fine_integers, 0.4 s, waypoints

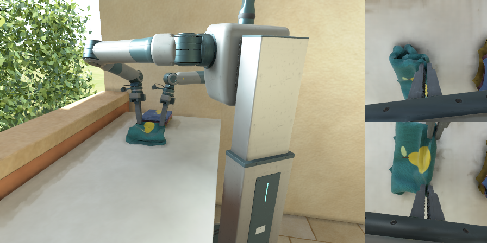R 467 198 878, -11 24 -96, 82 -52 -23, 6. L 536 309 878, -27 0 -96, 82 -52 -23, 5. Base. Camera -782 640 1339, 86 -39 -32, -41 -91 3
46682,19750,87767,-25316,-13632,-180,597,53624,30874,87817,-26041,-14671,3541,539,0,0,0

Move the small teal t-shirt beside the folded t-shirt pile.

49015,18138,85073,-24769,-13285,438,505,55950,29309,85141,-25400,-14280,3956,484,-8,5,5
